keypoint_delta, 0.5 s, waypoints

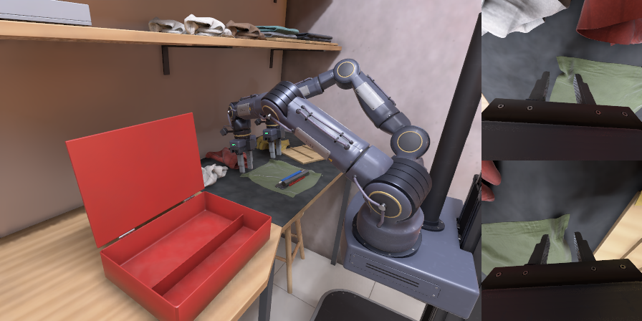R 169 429 1143, 14 98 -11, 62 -1 78, 41. L 32 428 978, 14 98 -11, 62 0 79, 41. Base. Camera 471, 1 38 93, 100 -2 0

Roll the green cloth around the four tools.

R511489477479504507503501501 L513492477493501507493501507 B500500500
